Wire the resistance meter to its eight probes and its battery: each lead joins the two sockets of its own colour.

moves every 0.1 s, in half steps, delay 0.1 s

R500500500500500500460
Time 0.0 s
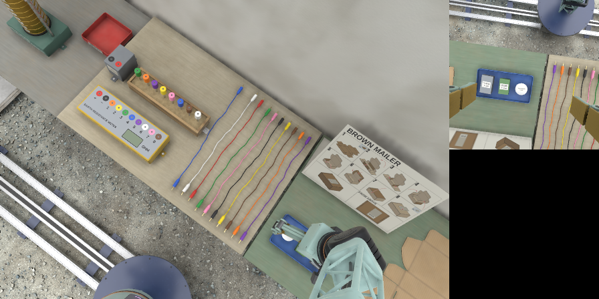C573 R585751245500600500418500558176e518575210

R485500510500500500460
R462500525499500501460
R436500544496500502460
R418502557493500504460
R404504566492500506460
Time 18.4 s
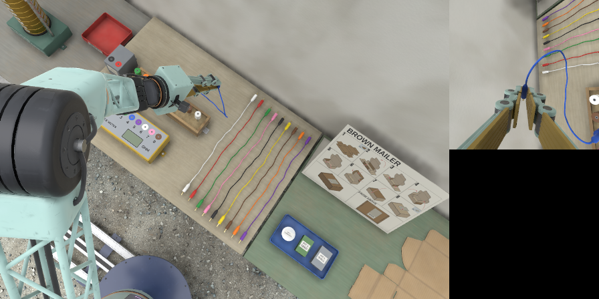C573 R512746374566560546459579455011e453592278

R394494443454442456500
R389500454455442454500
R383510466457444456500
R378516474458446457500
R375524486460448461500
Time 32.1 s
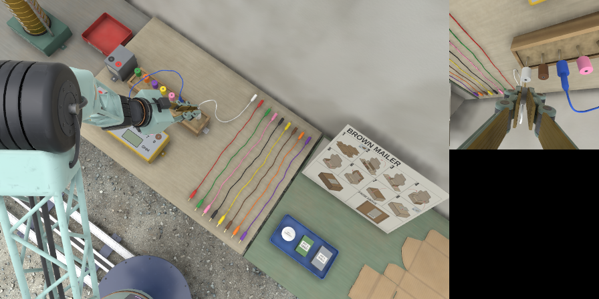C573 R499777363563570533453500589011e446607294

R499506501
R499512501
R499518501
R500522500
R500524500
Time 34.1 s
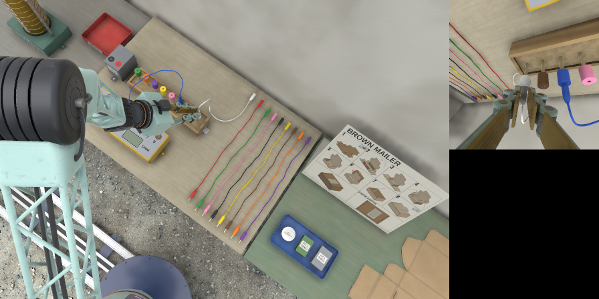C573 R499783364563571532454500589020e446612298

R493492493
R483480489
R469464484
R460450478500500500506
R463428478499498501500
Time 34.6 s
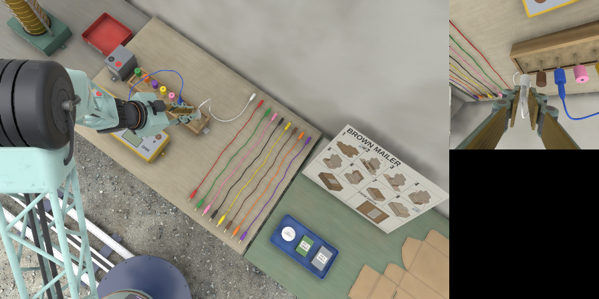C573 R494778361563570533453500588018e443608295

R478412482497496503500
R517400500496494504500
R556400517493492507500
R590424542490488510500
R606454557490486510500
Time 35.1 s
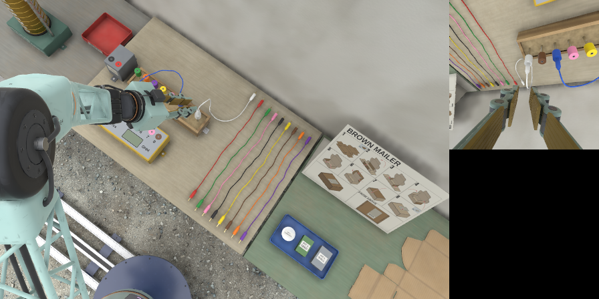C573 R497755361558574534448501586024e445591277

R615484571490484510500
R615498571493484510500
R603504566495484509500
R590510559496486507500
R579512554496486507500
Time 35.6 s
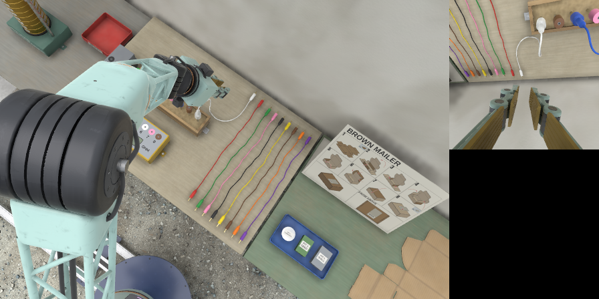C573 R524753377546582534437503578024e468591275

R576518551497488506500
R573522548497488506500
R569528547497488506500
R570540542496488507500
R570552542496488507500
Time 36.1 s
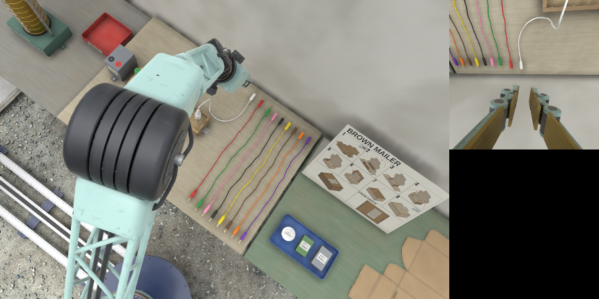C573 R543758389536587533429502571024e483600281

R569576541496486507500
R566598535496484507500
R553620523495486509500
R537628513496488507500
R521626504497490506500
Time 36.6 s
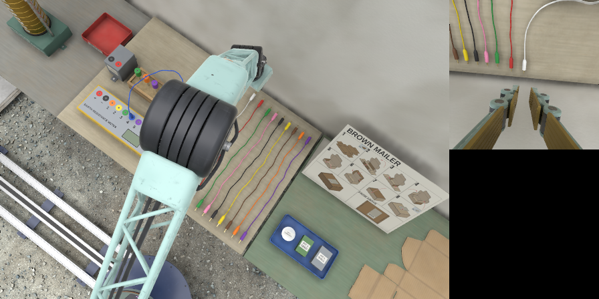C573 R558781398525592531421501562024e500619293

R511620497497492503500
R506600494
R501578493
R501546496
hold
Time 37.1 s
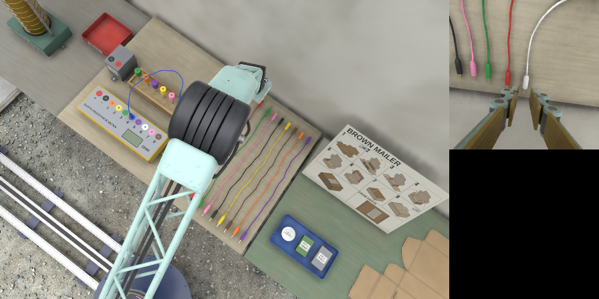C573 R561806398522593530419500558024e509638302

hold
R499500499500498500500
hold
hold
R497512500
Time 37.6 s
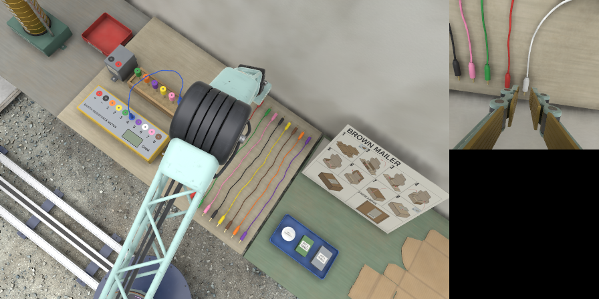C573 R561807397522593530418500557024e509639302

R494526500501500501500
R496538502
R500536500
R500526500
R499516499
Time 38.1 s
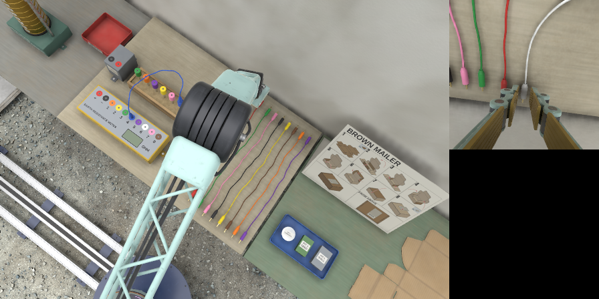C573 R561814398521593531418499557024e510643304

R499506499
hold
hold
R501498501500500500476
hold
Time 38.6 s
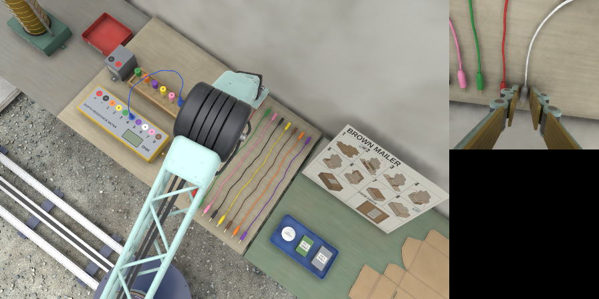C573 R560815397521593531418499557024e511644305

R500500500
hold
hold
hold
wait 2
R499472499
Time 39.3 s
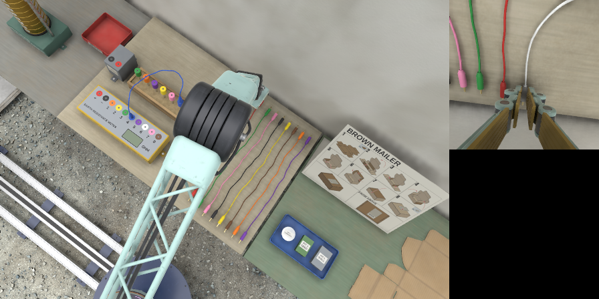C573 R560815397521593531418499558011e511644305

R498438496499498499500
R496404493493490493500
R494392492486482486500
R494380492478474479500
R494368489475468474500
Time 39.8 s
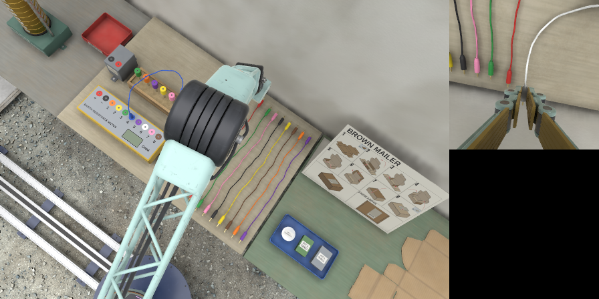C573 R560799396523593530414505551011e506632300

R493368487473464471500
R487368482470462468500
R474376469467458465500
R457388453467456462500
R441408435467454460500
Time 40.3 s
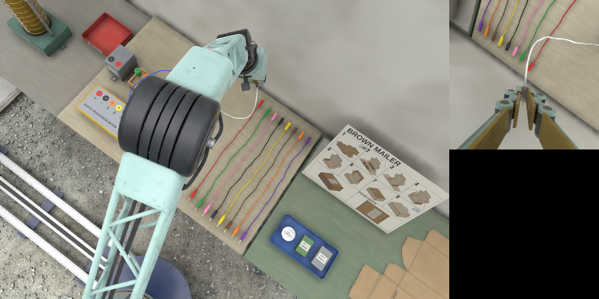C573 R556765392538590519408535516011e492613291

R431426422462452458500
R425446414461450457500
R420460413458450457500
R415470413459448456500
R409476418458448457500
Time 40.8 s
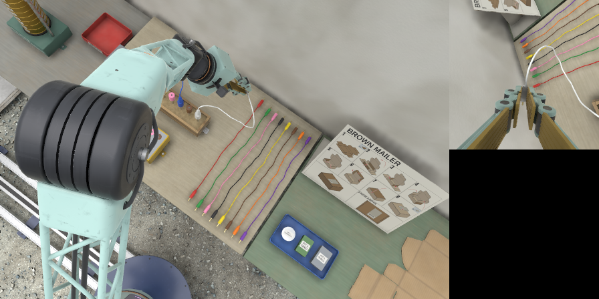C573 R539747372561578518431562463011e470595279

R401484424460450458500
R394490434460450458500
R386500446461450457500
R379506456461450457500
R373514467462452458500
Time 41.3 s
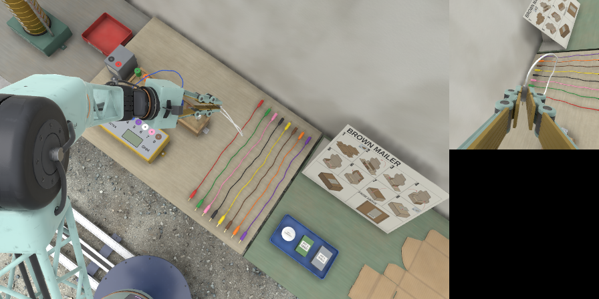C573 R512743354576559529485559421011e448589275

R371520479465454461500
R368528490468456464500
R368534498470458465500
R370542503470460468500
R373554503473462471500
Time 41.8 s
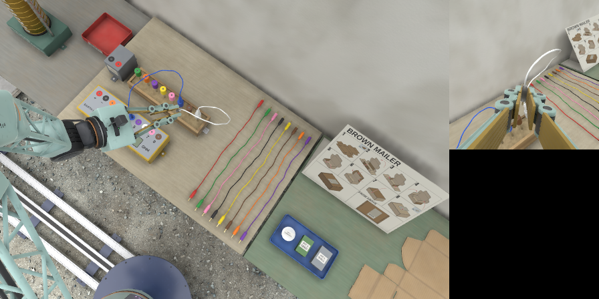C573 R479748349577543546536530412011e421597281

R383568504477464475500
R398586508480468478500
R427606510486478486500
R451618511491486492500
R475620509
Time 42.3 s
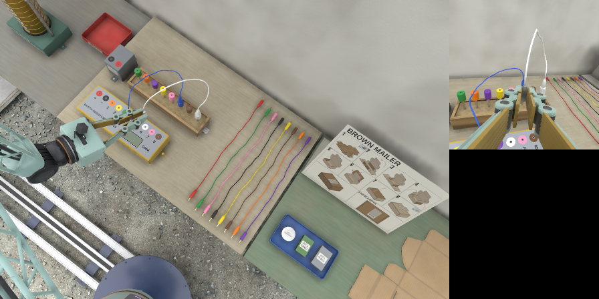C573 R452767351572537559563502422011e395618292

R485610507
R493592504
R497572500
R500540497
hold
